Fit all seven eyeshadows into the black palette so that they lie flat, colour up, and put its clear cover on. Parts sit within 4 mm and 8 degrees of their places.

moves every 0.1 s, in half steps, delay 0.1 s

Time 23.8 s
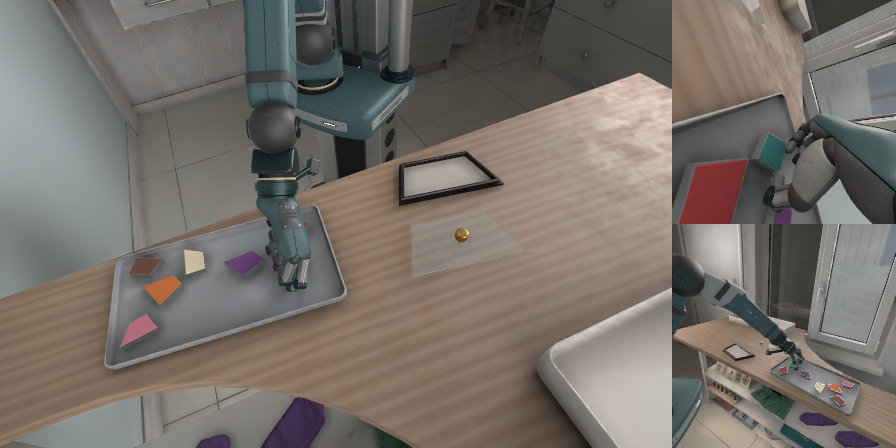C551 R466629331458587475550499413019t517523607i517571608m506544575e474528437

R508502498487480519500
R502500500496494508500
R500494500502502496500
R498486500504506492500
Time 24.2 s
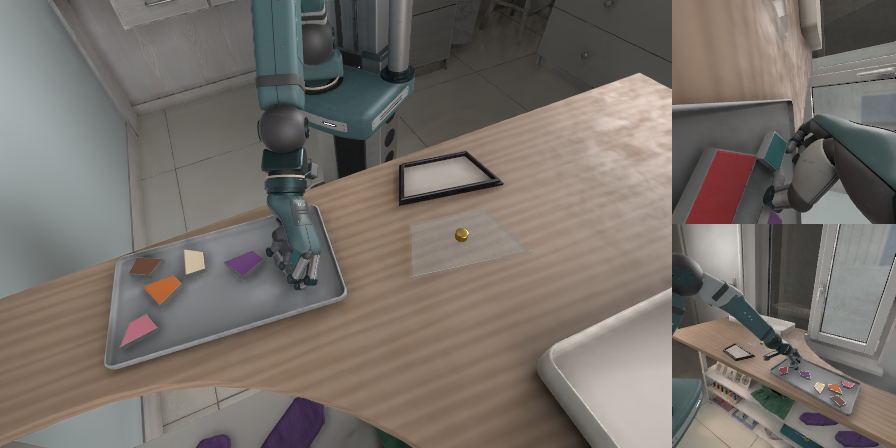C551 R467629330452580465559500419019t517523607i517571608m506544575e475528438

R498480500504506494500
R498484502
hold
R500498500
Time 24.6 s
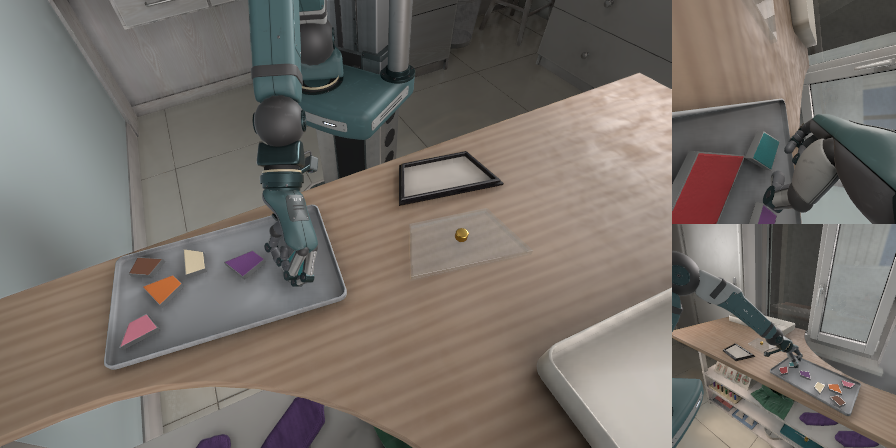C551 R467626331454583468557500418019t517523607i517571608m506544575e475527439

hold
R500498500500502498500t499495500i499506500
R500498500500508492500t498491501i498509501
R500496500501516484500
R502492502499526472500t499495501
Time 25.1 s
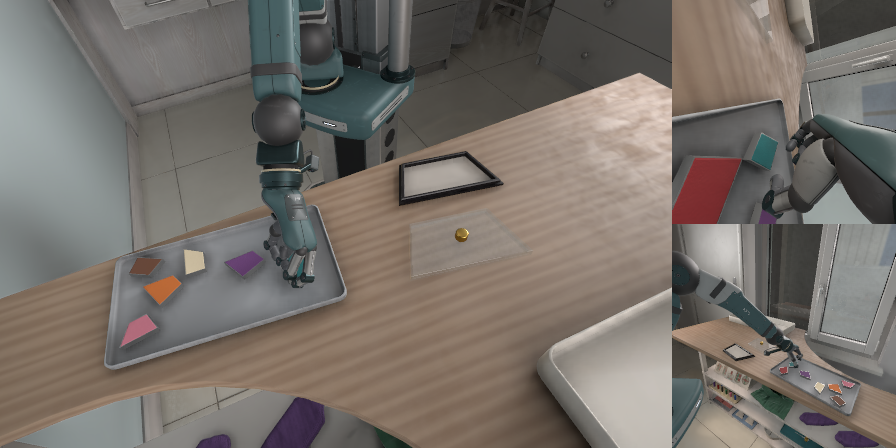C551 R467626331456584470554498416028t516518607i516577608m506544575e475527440

R502490504500534464500
R502492506500540458500
R502494506500542456500
R502496506500542456500
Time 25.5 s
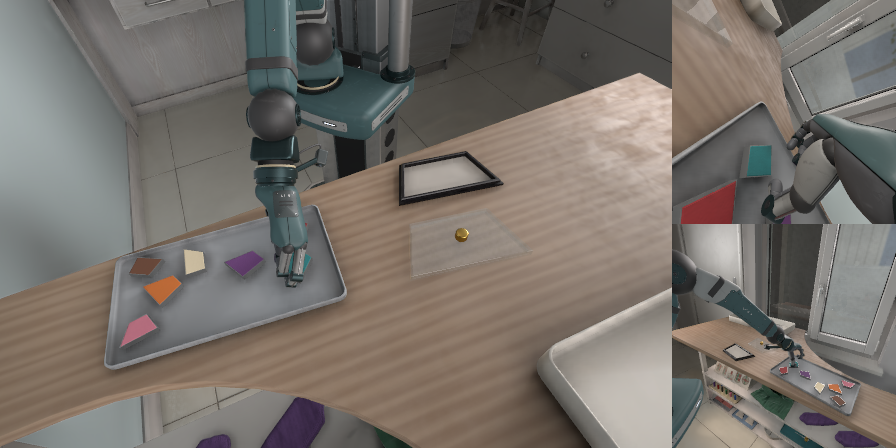C551 R469624332473594479529487405032t515515608i516579609m506544575e475526441

R502498506500542456500
R502500504500544456500
R502500506500544456500
R502500506500544456500
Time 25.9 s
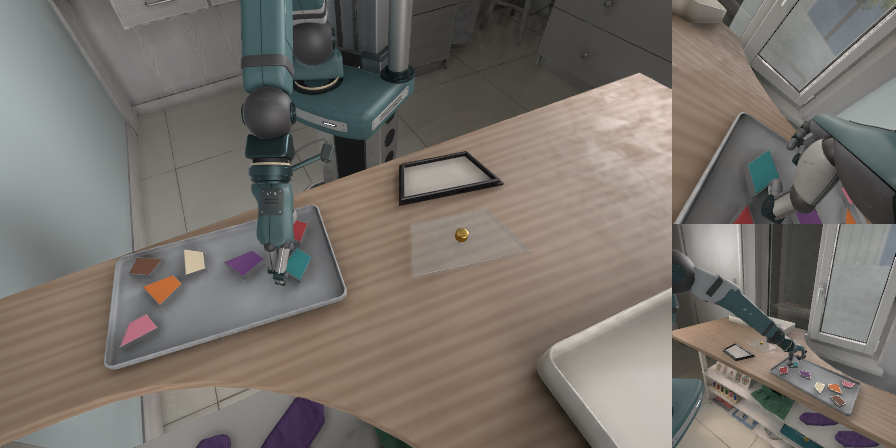C551 R470624333498599483494483402032t515515608i516579609m506544575e474526442

R502500506500544456500
R502502506500540460500
R502502506500538464500
R502502506499532468500
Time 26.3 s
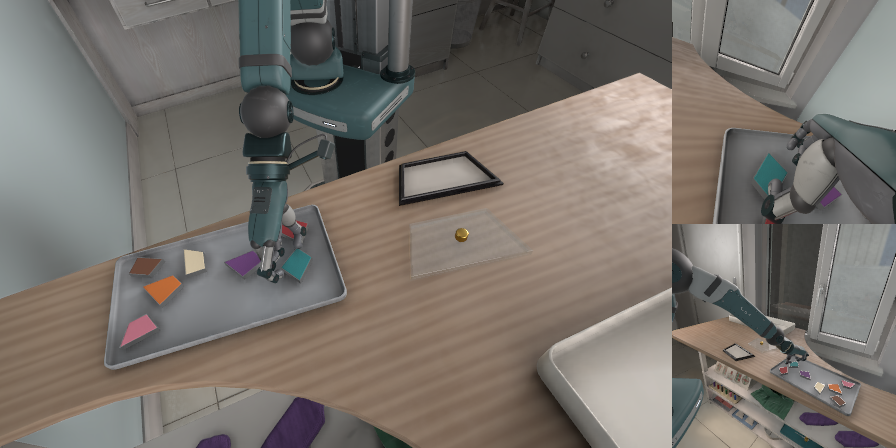C551 R471624334522596480461490408032t515515608i516579609m506544575e474525443

R502500506499526474500
R502500504499520480500
R500500502501514486500
R500500500500508492500
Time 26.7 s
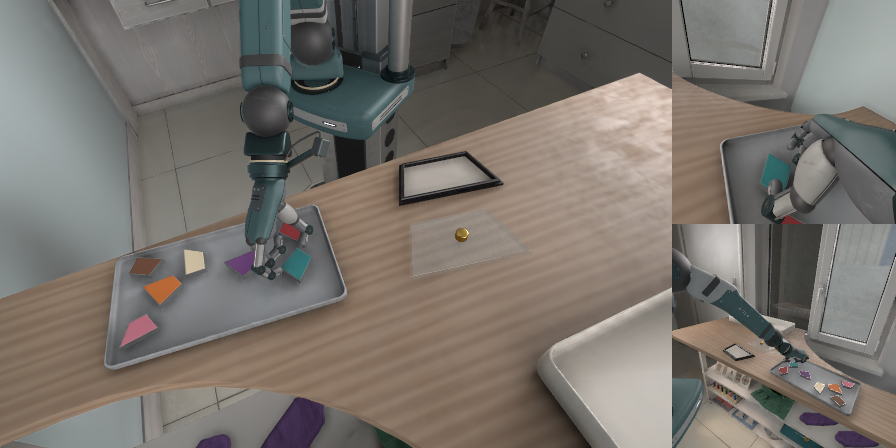C551 R472624335534590475444498417032t515515608i516579609m506544575e474525443

hold
hold
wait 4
R506510504496504496500
R510520506492508492500
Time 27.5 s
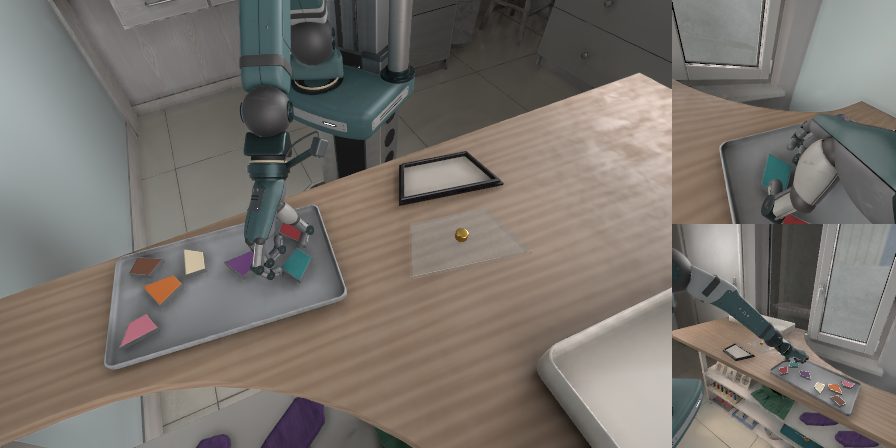C551 R472624335536590474442500418032t515515608i516579609m506544575e474525443

R508524504494506492500
R504520500
R500512500
R500504500500500500500
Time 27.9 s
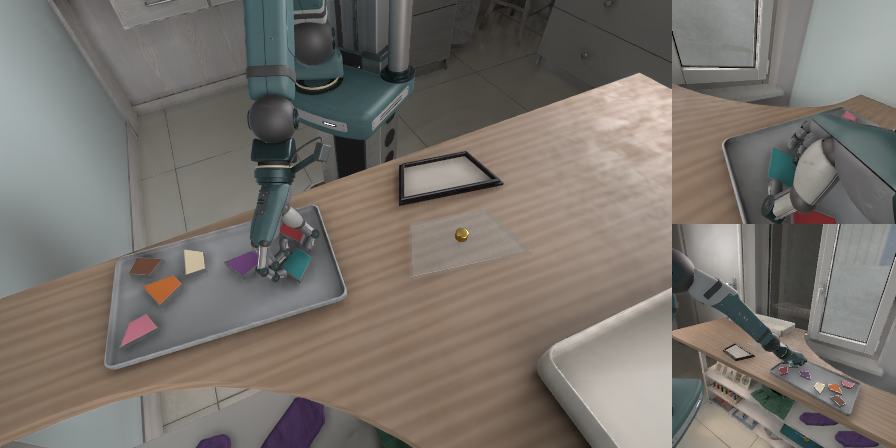C551 R474628335539587470439500421032t515515608i516579609m506544575e474526442

hold
hold
Rt501504499i501495499
hold
Rt501504499
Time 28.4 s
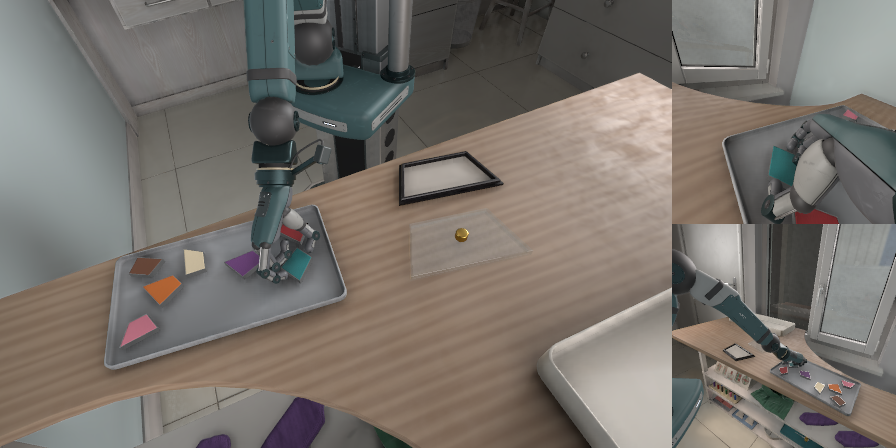C551 R474629335539587470439500421031t516515608i516579609m506544575e474526441

Rt500503499i500497500
Rt500501499i500499499m500500499
Rt500502499i500497499m500500497
R500500500500498502500
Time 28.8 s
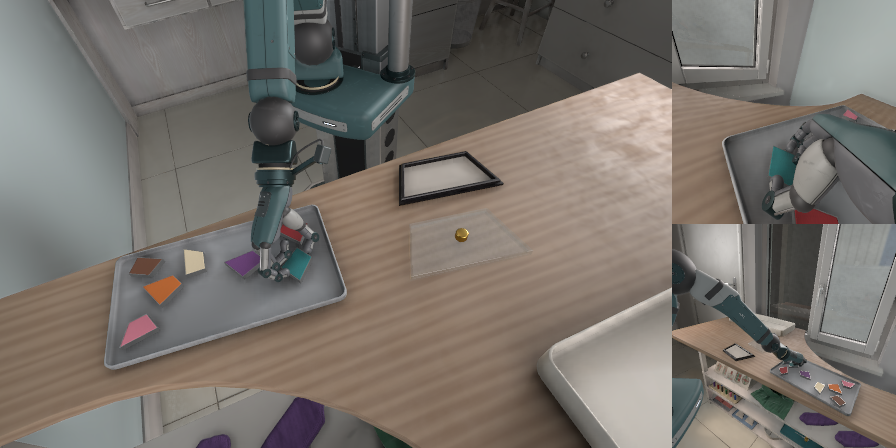C551 R474629335539587470439500421026t516519607i516575608m506544574e474526441

R500500500506492508500t500503499m500500497
R500498500511484515500m500500497
R502498498511480517500m500500497
R502498498509482514500m500500497
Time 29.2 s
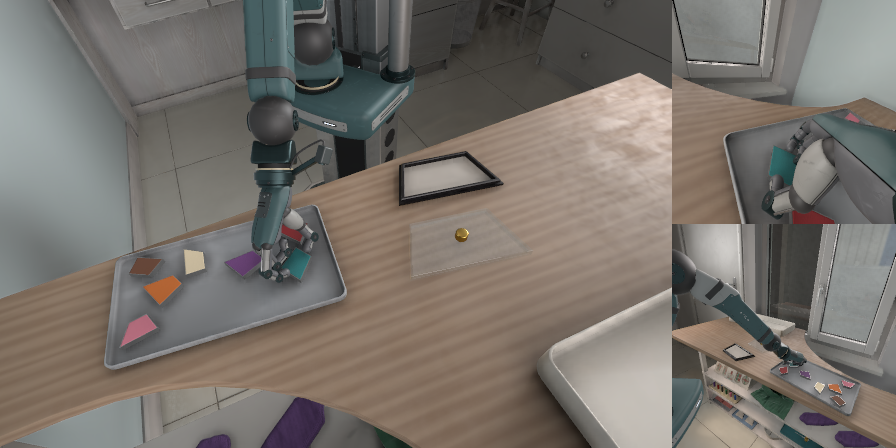C551 R474629336536590475444499417026t516519606i516575608m506544571e474526441

R500500500506490508500
R500500500t500502500m500500498
hold
hold
